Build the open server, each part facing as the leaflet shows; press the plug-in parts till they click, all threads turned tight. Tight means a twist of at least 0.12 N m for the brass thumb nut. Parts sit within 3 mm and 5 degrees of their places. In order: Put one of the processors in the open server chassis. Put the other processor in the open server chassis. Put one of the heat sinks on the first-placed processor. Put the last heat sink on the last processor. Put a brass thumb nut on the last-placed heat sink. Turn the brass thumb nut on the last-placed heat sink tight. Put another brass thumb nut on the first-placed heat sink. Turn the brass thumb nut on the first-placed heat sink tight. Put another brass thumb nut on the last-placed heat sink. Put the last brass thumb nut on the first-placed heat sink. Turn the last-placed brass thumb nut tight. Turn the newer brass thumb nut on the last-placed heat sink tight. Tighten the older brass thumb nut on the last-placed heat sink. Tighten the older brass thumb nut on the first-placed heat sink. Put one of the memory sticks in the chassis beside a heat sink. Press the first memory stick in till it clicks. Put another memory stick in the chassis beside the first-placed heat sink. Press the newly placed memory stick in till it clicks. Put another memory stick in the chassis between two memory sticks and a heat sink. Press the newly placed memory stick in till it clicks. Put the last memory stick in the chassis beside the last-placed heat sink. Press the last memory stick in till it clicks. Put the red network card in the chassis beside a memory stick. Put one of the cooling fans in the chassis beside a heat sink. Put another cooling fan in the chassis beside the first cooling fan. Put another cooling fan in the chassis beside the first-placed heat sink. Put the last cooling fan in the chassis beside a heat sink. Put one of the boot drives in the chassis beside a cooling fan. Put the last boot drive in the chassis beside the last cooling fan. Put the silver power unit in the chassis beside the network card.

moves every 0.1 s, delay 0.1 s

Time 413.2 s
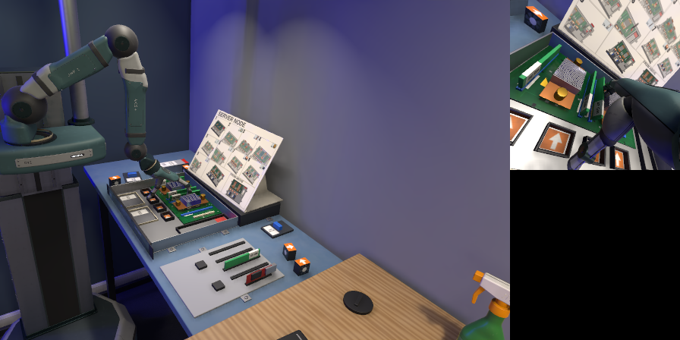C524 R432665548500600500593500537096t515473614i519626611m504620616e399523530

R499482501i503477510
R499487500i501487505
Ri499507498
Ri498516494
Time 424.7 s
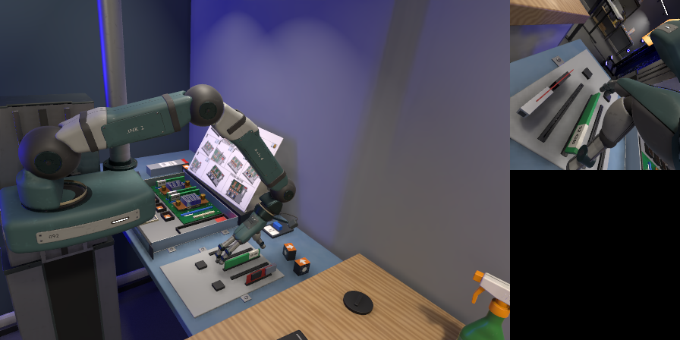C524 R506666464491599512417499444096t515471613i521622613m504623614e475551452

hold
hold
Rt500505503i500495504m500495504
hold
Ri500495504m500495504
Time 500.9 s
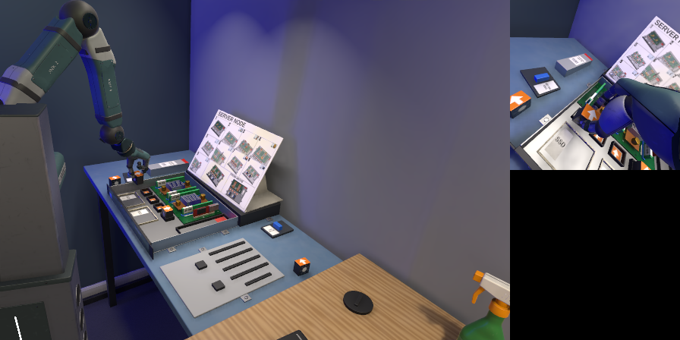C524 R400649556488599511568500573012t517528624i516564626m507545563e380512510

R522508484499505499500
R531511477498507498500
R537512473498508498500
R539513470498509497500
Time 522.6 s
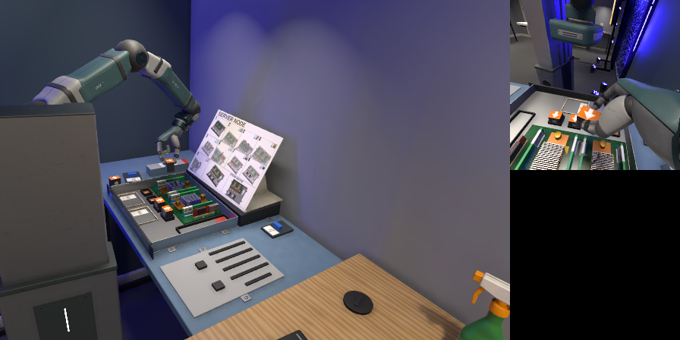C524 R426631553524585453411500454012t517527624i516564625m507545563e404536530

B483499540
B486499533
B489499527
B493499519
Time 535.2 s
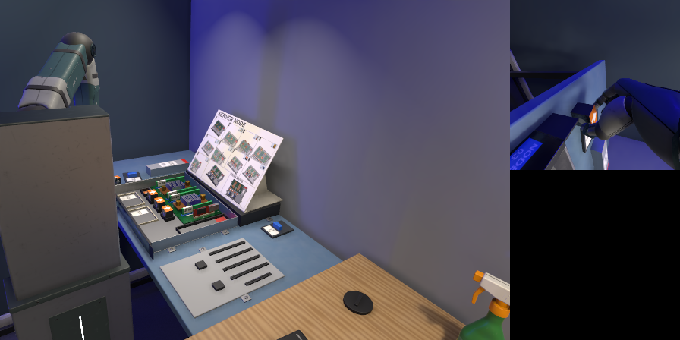C524 R369665574546576545430500572019t516524624i515571625m506544574e367534530

Rt500504500i500496500
Rt500504500i500495500
Rt500504500i500495500
Rt500501500i500498500
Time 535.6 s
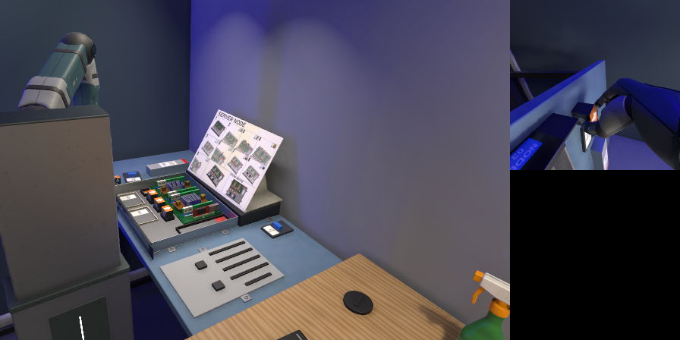C524 R369665574546576545430500572014t515527625i515567626m506544574e367534530

Rt500505499i501495499m500500498
Rm500500497
R500500500498502502500t501507498i501493498m500500497
R500499501495505505500m500500497
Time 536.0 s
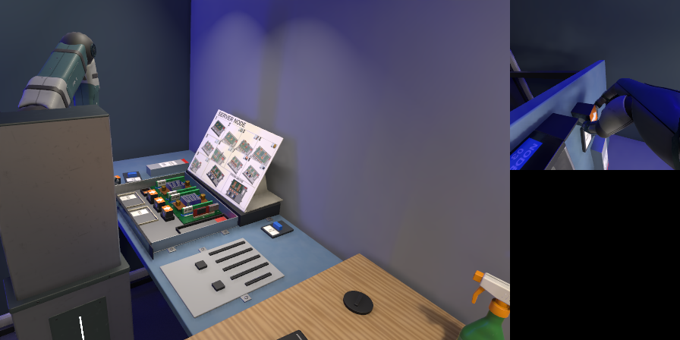C524 R369665574545578542432500573013t515527624i515566625m506544571e367534530

R501498502492508508500m500500497
R501498503491511510500t500506499i500494499m500500497
R501498503491513512500
R501498502492513512500
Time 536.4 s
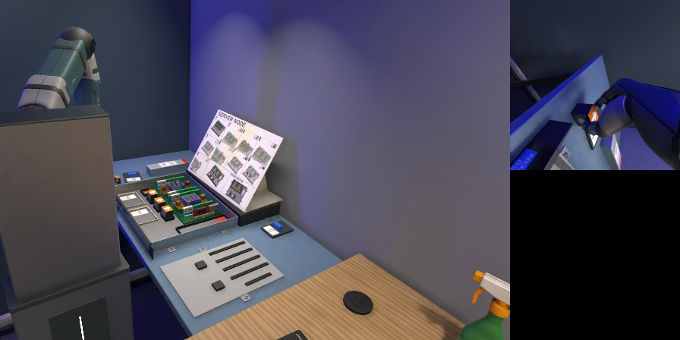C524 R369665574539588527443500582013t515527624i515566626m506544568e369529527

R502499502493513511500
R502499502493514511500t501506499m500500499
R501499502494514511500
R501499502495515511500
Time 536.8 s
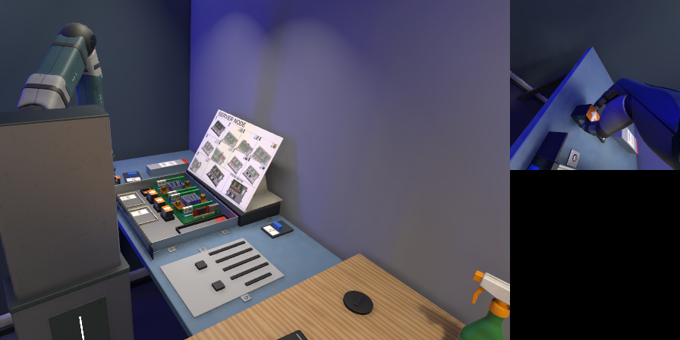C524 R369664574527595512461500592013t515527624i515566626m506544567e370527526

R502500502496515511500
R502500501496515511500
R502500500497515511500
R502500501498515511500
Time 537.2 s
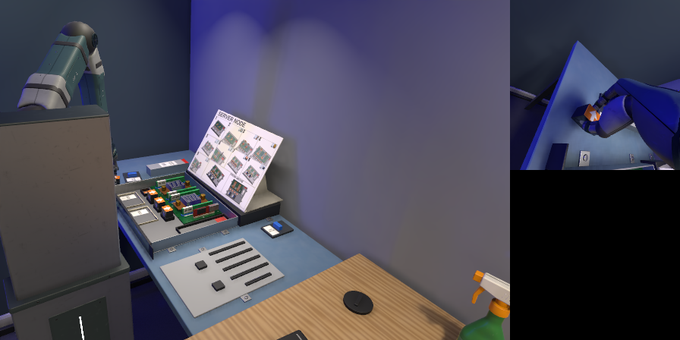C524 R369664574513599502483500599013t515527624i515566626m506544567e372526525

R502500501499515511500
R503500500499516511500
R503500499500516511500
R502500500500515511500
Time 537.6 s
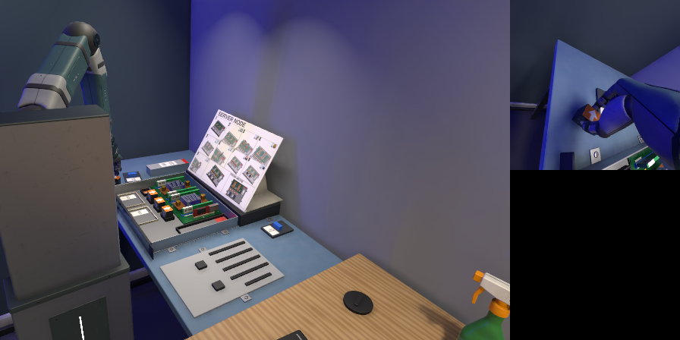C524 R370664574497600500506500600013t515527624i515566626m506544567e373526526

R502500500501515511500
R502500499502515511500
R502501498502514510500
R502501498502513510500
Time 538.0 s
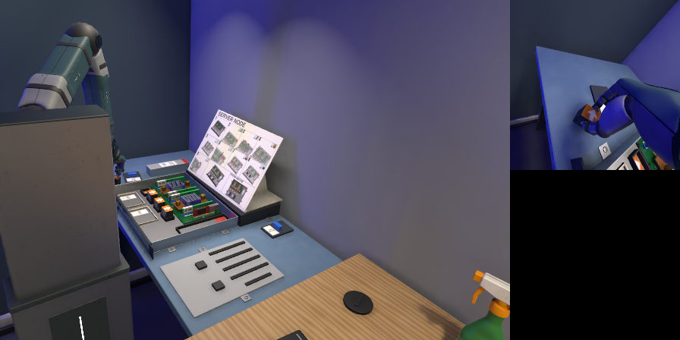C524 R370664574480598506531500595013t515527624i515566626m506544567e374527526

R502501499502510507500
hold
R500500500501501501500
hold
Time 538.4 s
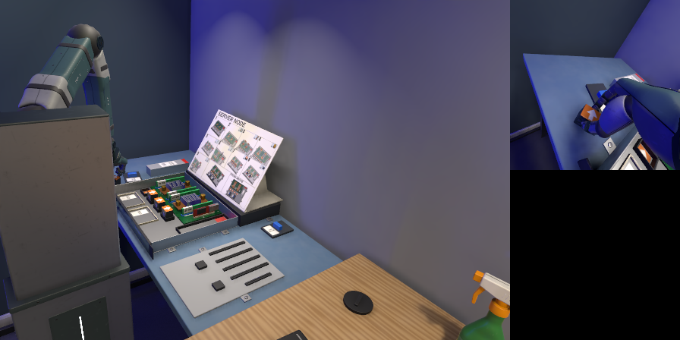C524 R370664574476597510537500593013t515527625i515566626m506544567e375528527

R500500500500500500500
Rt501512497i502489497
Rt502520494i503481494m500500499
R500499500t503525492i504477492m500501498
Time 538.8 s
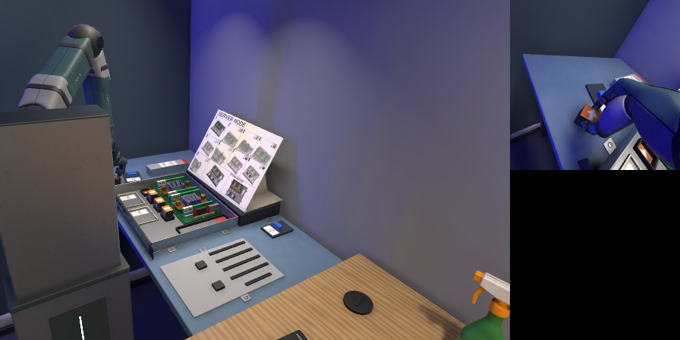C524 R370664574476597510537500593011t515528624i515566625m506544566e375528527

R500497500m500501498
R500488500i504477492m500501498
R502476499m500500498
R509467496500502500500
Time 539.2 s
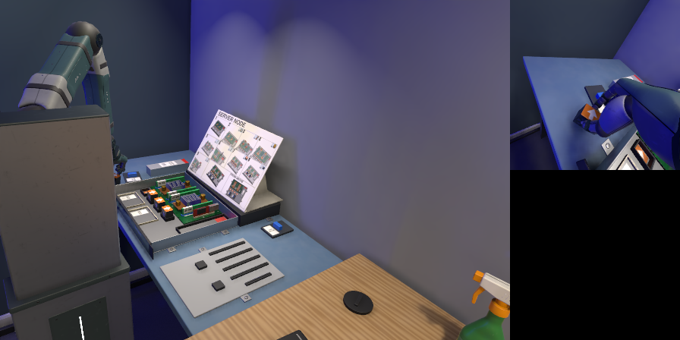C524 R371657574476597510537500593011t515529624i516566625m506545564e375523523

R518462492500505500500
R529465488500508500500
R539476484500510500500
R545488483499512500500
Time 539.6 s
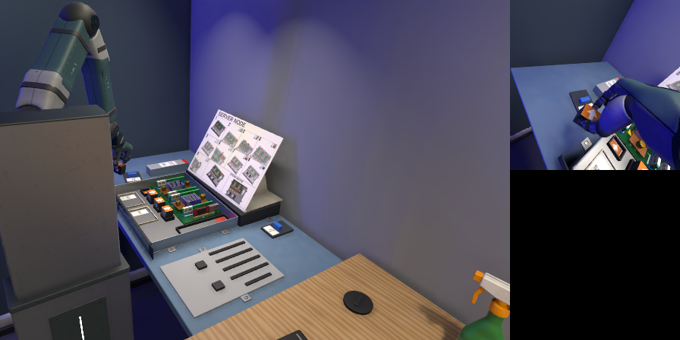C524 R382645568477596513547500588011t515529624i516566625m506545563e380511512

R549496484499513500500
R551499484500513500500
R552500483500513499500
R551500481500514499500
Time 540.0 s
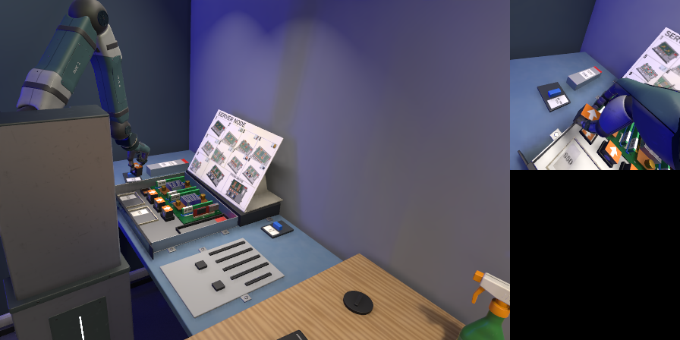C524 R402644561479596516563500578011t515529624i516566625m506545563e390509507

R551501480500514500500
R550501479500514500500
R550500477500514499500
R549500475500513499500
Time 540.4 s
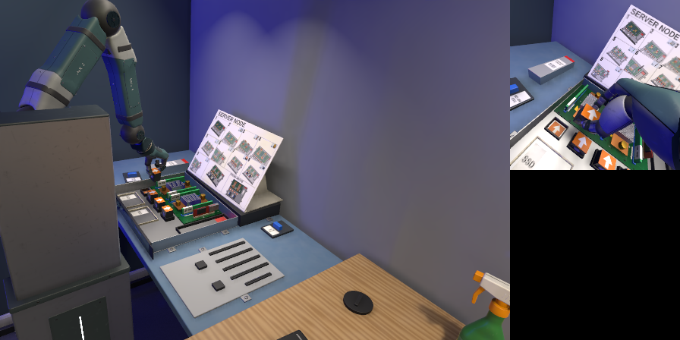C524 R422644552483596521577500563011t515529624i516566625m506545563e400509502

R548500474499513499500
R542504476499512500500
R532511481500509500500
R520513488500506499500
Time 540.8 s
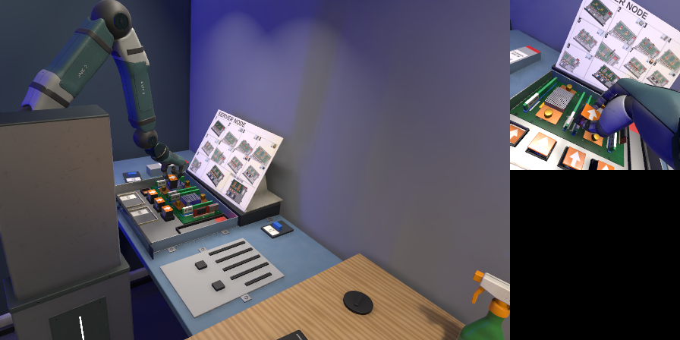C524 R439647542487596523587500549011t515529624i516566625m506545563e409511498

R509507494
hold
hold
hold
